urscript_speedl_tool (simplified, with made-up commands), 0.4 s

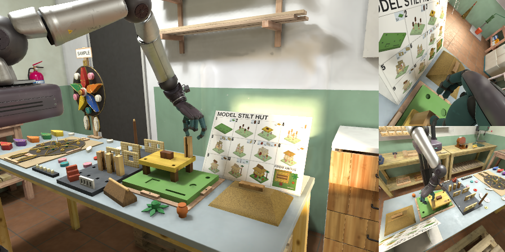R 6 279 1018, -5 100 3, 86 6 -51, 41, tips 15 19 124, 24 75 125, 6 74 125, -10 40 66, -21 39 59. Base. Camera 455, -1 23 97, 100 4 0

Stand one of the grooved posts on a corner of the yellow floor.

speedl(in_tool([0.001, -0.001, -0.026, 0.00, 0.00, 0.00]), a=5)
rq_move(149)
set_thumb([0.000, 0.000, 0.000])
set_index([0.000, 0.000, 0.000])
set_middle([0.000, 0.000, 0.000])
set_ring([0.000, 0.000, 0.000])
set_little([0.000, 0.000, 0.000])
set_base([0.000, 0.000, 0.000])
